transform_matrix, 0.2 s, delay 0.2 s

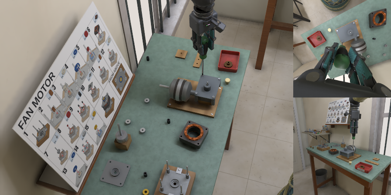R 682 -163 248, -3 1 -100, 65 76 -1, 31. Camera 446 786 1278, 27 -53 -80, -93 -34 -9
matrix: -0.764 0.645 -0.026 0.682 0.645 0.764 0.006 -0.163 0.024 -0.012 -1.000 0.248; gripper: 0.031

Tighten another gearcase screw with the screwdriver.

matrix: -0.041 0.999 -0.018 0.683 0.999 0.042 0.016 -0.163 0.017 -0.017 -1.000 0.246; gripper: 0.020
